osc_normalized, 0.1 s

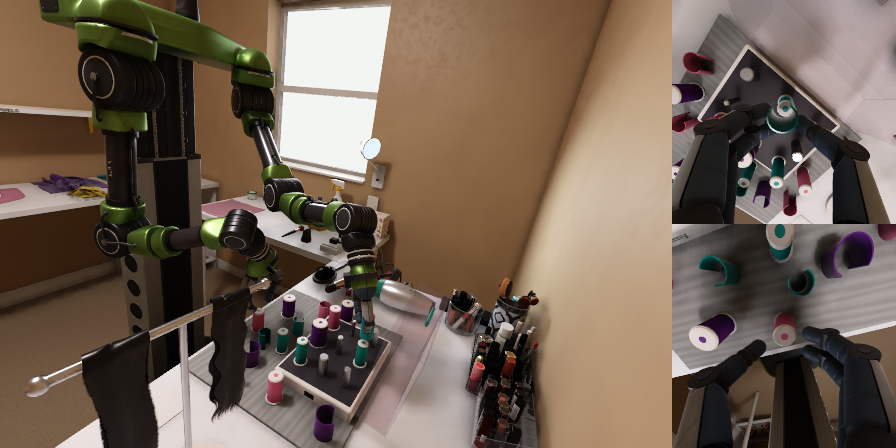R 386 -108 105, 0 0 -100, -27 -96 0, 39, tips 0 -29 145, 12 28 146, -12 28 146. L 686 -118 167, 16 13 -98, 49 -87 -4, 21, tips 0 19 145, 12 -22 146, -12 -15 146. Base. Camera 811 -703 593, -34 88 -32, 91 40 12

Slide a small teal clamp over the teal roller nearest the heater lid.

[0.004, -0.001, -0.004, -0.007, -0.002, 0.005, 0.38, 0.000, 0.000, 0.000, 0.000, 0.000, 0.000, 0.000, 0.000, 0.000, 0.000, 0.000, 0.000, 0.000, 0.000, 0.000, 0.91, 0.000, 0.000, 0.000, 0.000, 0.000, 0.000, 0.000, 0.000, 0.000, 0.000, 0.000, 0.000]
